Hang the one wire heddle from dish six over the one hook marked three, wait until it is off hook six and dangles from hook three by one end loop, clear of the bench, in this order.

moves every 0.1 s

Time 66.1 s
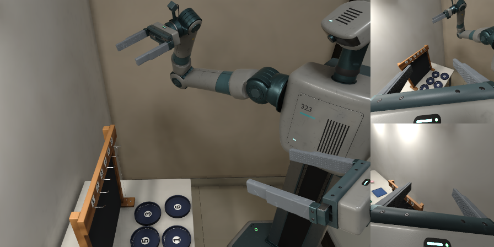C534 R452574470422526443440495580128e498629551 L543586350437534570575503566128e626637300

R502499500 L502499500500500500485
L497502505500499500500
L490507512500497500478
L480514522500495499500
L471521531499493499485
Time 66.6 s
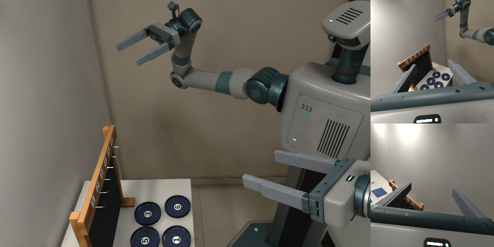C534 R452574470422526443440495580128e498629551 L538589355435534567572503569084e625639302

L464525537499492499500
L462527541500492499485
L461527541500492499500e472517521
L461527541500492499485e470516523
L461527541500492499500e468516526
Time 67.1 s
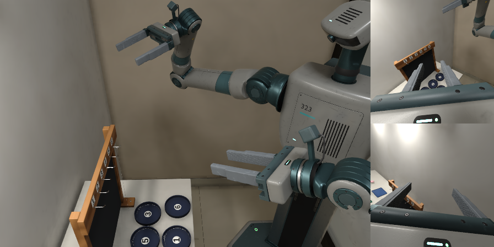C534 R452574470422526443440495580128e498629551 L520601372428536559564502577052e614645309

L461527540500493499485
L461527540499493499500
L461527540499493499485
L461527540499493499500
L460527540500493499500
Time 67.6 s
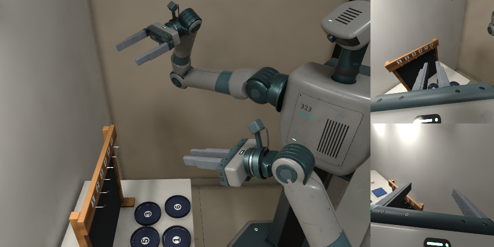C534 R452574470422526443440495580128e498629551 L502614390423538551556501583022e600651321

L460527540500493499500
L460527540500493499500
L459528539499492499500
L459528539499492499500
L459528538499492499500
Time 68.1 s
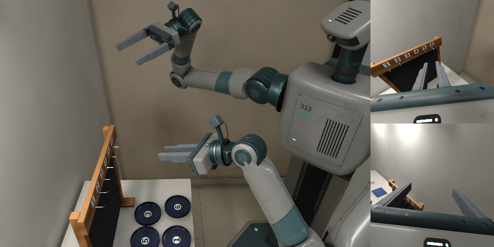C534 R452574470422526443440495580128e498629551 L483626408419540542546501589022e587656338

L459527538500493499500
L458527537500493499500e476501539
L457527536500492499500e476486527
L458526533499492499500e476474517
L462524528499492499500e476469513
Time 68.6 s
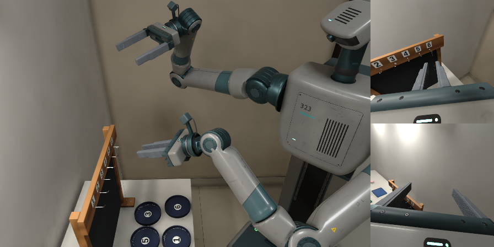C534 R452574470422526443440495580128e498628551 L463639424416542533536500593022e577654352

L467520521499493499500e479471512
L472516515500494499500e482474512
L478511509500495499500e486478510
L484508504500496499500e489483508
L491504501e493488504
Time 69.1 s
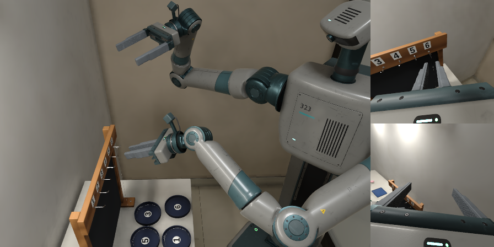C534 R452574470422526443440495580128e498628551 L452645430414544526529500596022e569643357

hold
L500499500
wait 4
L502498500
L503498500
hold
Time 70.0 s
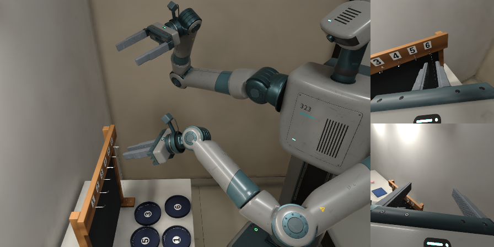C534 R452574470422526443440495580128e498628551 L451645430414544525528500596022e568641357

hold
L502498500
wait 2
L498500501
L493502502e495492505
L487504504e492485506
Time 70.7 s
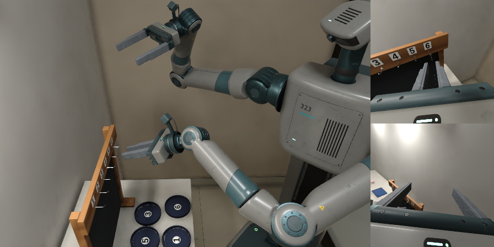C534 R452574470422526443440495580128e498628551 L450646430414544525528500596022e568641357

L483505505499499500500e490483510
L482505505e491488513
L483505505
L487503504
L491502503
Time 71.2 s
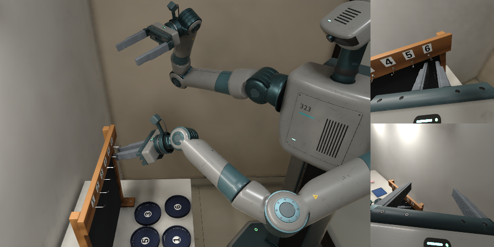C534 R452574470422526443440495580128e498628551 L442649432414544524527501596022e564636362

L495501502
hold
L500499500
hold
L501499500500500500478
hold
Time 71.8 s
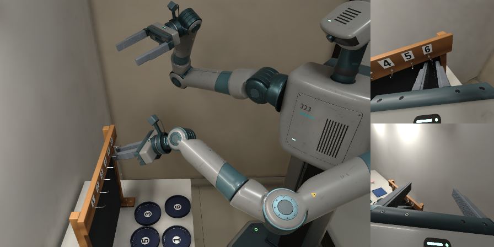C534 R452574470422526443440495580128e498628551 L440649433414544524527501596011e564636363

hold
L502498500
hold
hold
hold
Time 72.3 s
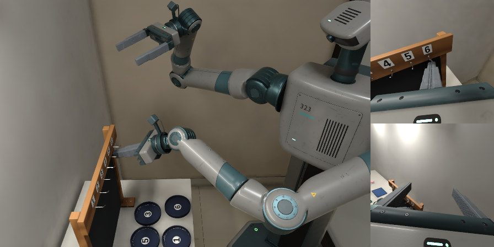C534 R452574470422526443440495580128e498628551 L440649433414544524527501596000e564635364

hold
L503497500
L504496500
L506495500
L507495501
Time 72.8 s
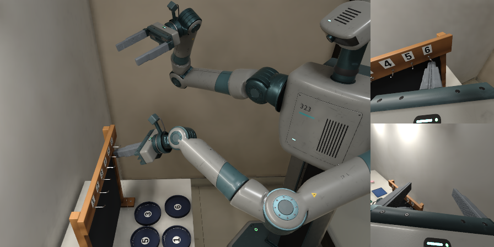C534 R452574470422526443440495580128e498628551 L441648433414544524527501596000e564635363

L509494500
L510493500
L511493500
L512493500
L515495496
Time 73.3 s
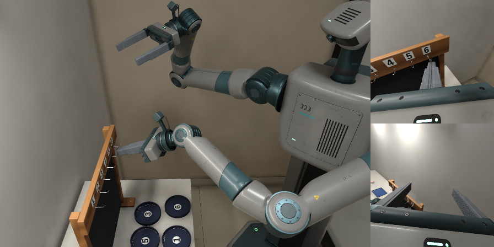C534 R452574470422526443440495580128e498628551 L445646433414544524527501596000e565636361

L516497489
L514498478
L509499468
L506499459
L504499454e515496468
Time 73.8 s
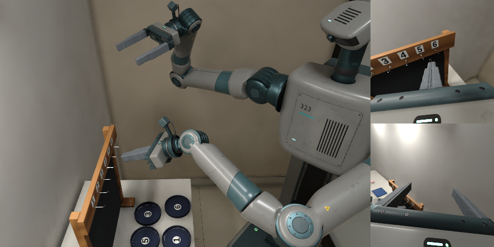C534 R452574470422526443440495580128e498628551 L449646422414544524527501596000e569637351

L504499451e516494467
L503499450e517494468
L502499454e515494473
L501498459e514494477
L501498469e510495484
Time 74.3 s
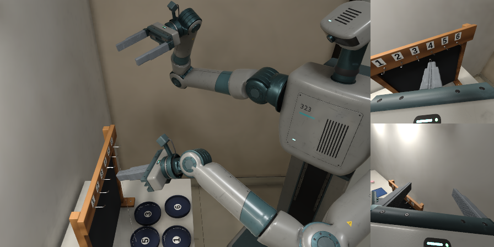C534 R452574470422526443440495580128e498628551 L450646402414544524528501596000e577635338

L500499478e506496490
L501499488e503498495
L501499494e501499498
hold
hold
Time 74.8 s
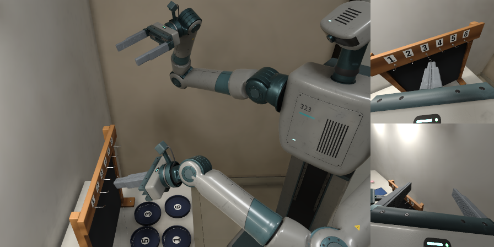C534 R452574470422526443440495580128e498629551 L450646396414544525528500596000e579634334

hold
hold
hold
hold
hold
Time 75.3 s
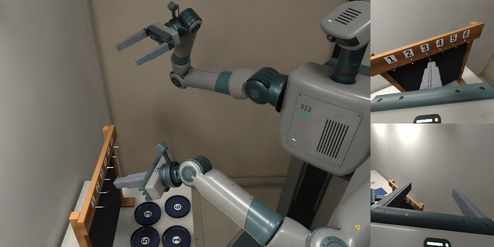C534 R452574470422526443440495580128e498628551 L450646395414544524527501596000e578634334

hold
hold
hold
hold
hold
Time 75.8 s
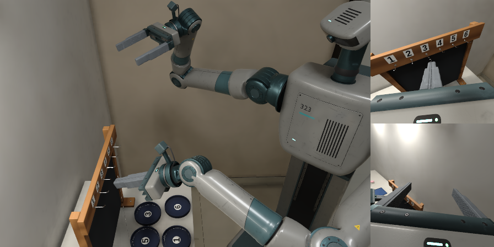C534 R452574470422526443440495580128e498628551 L450646395414544524527501596000e578634334

hold
hold
hold
hold
hold
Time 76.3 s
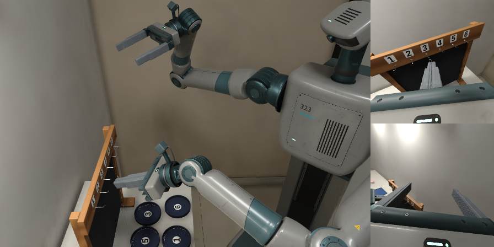C534 R452574470422526443440495580128e498628551 L450646396414544524528501596000e578634334

hold
hold
hold
hold
hold
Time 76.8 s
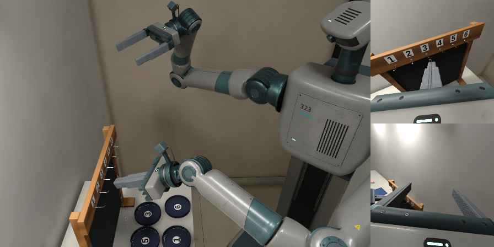C534 R452574470422526443440495580128e498628551 L450646396414544524528501596000e578634334

hold
hold
hold
hold
hold
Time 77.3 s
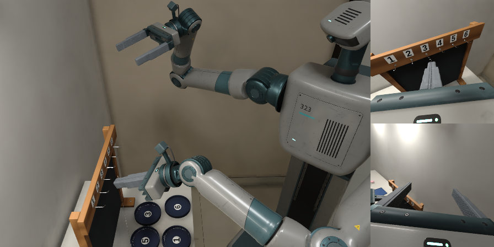C534 R452574470422526443440495580128e498628551 L450646396414544524527501596000e578634334

hold
hold
hold
hold
hold
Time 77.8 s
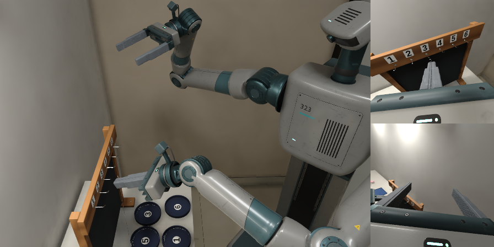C534 R452574470422526443440495580128e498628551 L450646395414544524527501596000e578634334

hold
hold
hold
hold
hold
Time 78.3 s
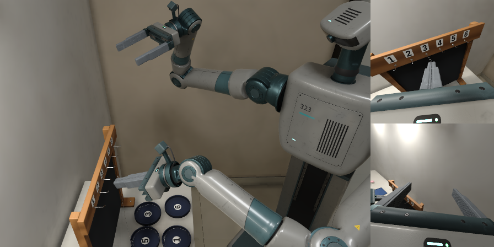C534 R452574470422526443440495580128e498628551 L450646395414544524527501596000e578634334

hold
L498498501
L494498501
L491498501
L492500501
L493502500
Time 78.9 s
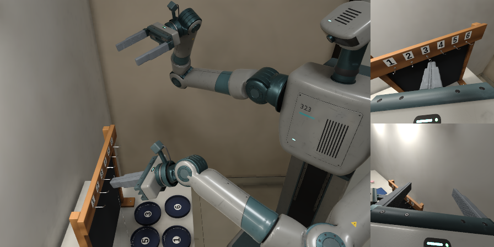C534 R452574470422526443440495580128e498628551 L447646396414544524527500596000e577633336

L495503500500500501500
L495503500
L495504500
L495503500
L495503499
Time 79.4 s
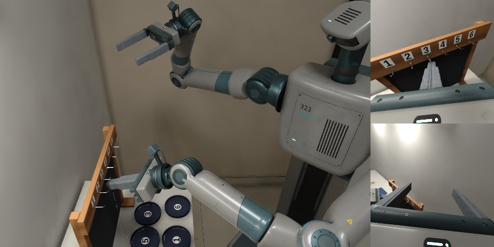C534 R452574470422526443440495580128e498628551 L443648396414544524528501596000e575633339

L496502500
L497501500
hold
hold
L501499501
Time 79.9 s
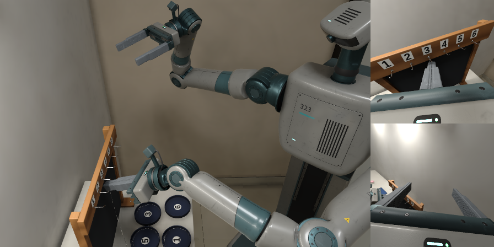C534 R452574470422526443440495580128e498628551 L442649396413544524528501596000e575633340

hold
hold
L502499500
hold
hold
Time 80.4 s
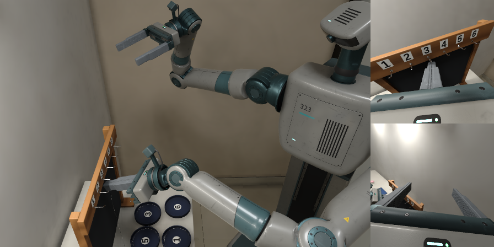C534 R452574470422526443440495580128e498628551 L441649396413544524528501596000e574633340

hold
hold
L502499500500500500516
hold
hold
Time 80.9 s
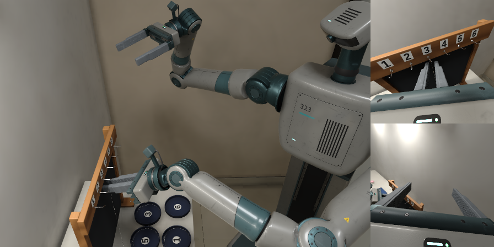C534 R452574470422526443440495580128e498628551 L441649396413544524527501596016e574633340

hold
L502498500500500500514
L505498499
L510498498500500500518
L520497495
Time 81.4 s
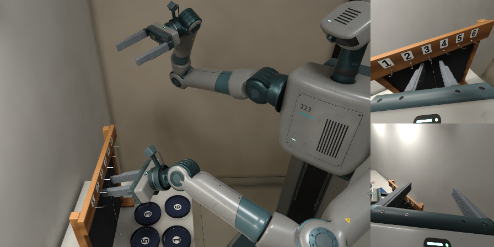C534 R452574470422526443440495580128e498628551 L443649395414544524527501596048e575634339

L530495492500500500517
L540491488e523504472
L546487487501500500505e526502469
L547484487e526498469
L543483489e524498473
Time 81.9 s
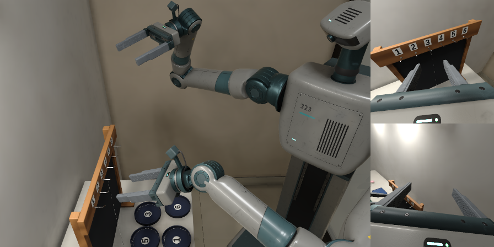C534 R452574470422526443440495580128e498629551 L459645391413544524527500596070e585636327

L534483491
L525486494
L516491496
hold
hold
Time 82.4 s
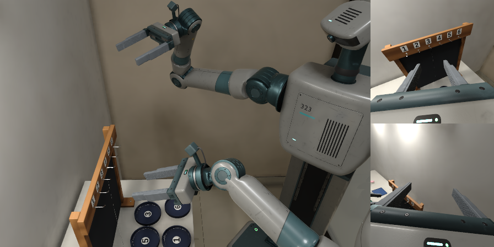C534 R452574470422526443440495580128e498629551 L469640388413544524527500596070e591635321

hold
hold
hold
hold
hold
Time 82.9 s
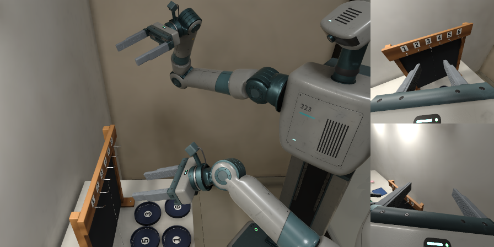C534 R452574470422526443440495580128e498629551 L469640388414544525527500596070e592635321

hold
hold
hold
hold
hold
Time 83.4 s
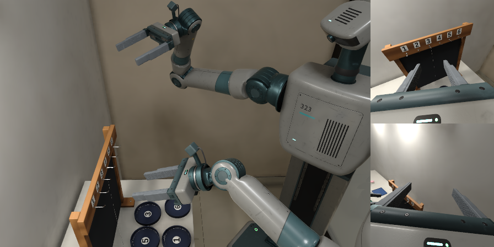C534 R452574470422526443440495580128e498629551 L469640388414544525527500596070e592635321

hold
hold
hold
hold
hold
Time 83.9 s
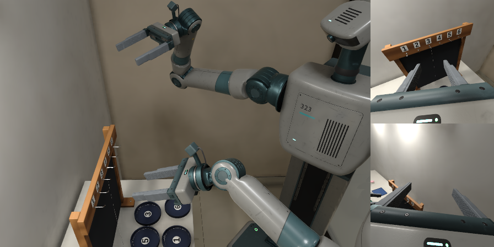C534 R452574470422526443440495580128e498629551 L469640388414544525527500596070e592635321

done
